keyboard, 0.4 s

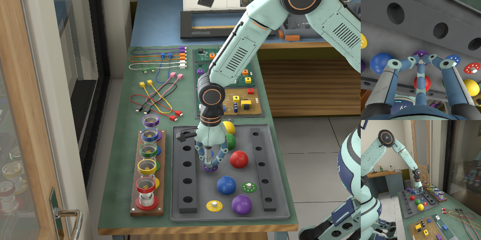R 57 1023 1283, -1 100 0, 21 0 98, 8, tips 0 -12 147, 11 6 147, -10 6 147. Base. Camera 1061, -2 56 83, 100 3 0

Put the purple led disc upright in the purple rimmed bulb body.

> a51 r43 w48 x8
